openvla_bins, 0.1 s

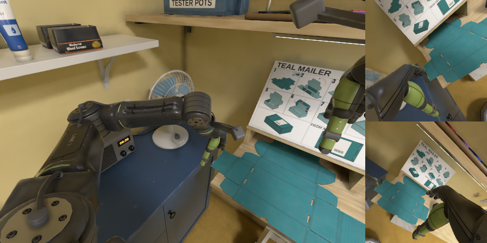R 254 11 284, 0 82 58, 65 -44 62, 96, tips 15 -12 123, 21 106 124, 4 106 125, -13 107 122, -28 104 102. L 100 109 543, -7 86 50, -66 34 -67, 96, tips 15 12 123, 21 -106 124, 4 -106 125, -13 -107 122, -28 -104 102. Base. Head 41 35. Camera 1430, 0 -82 -58

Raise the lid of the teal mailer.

127 127 129 128 128 128 255 128 128 128 128 128 128 128 128 128 128 128 128 128 128 128 127 128 129 128 128 128 255 128 128 128 128 128 128 128 128 128 128 128 128 128 128 128 128 128 128 128 128
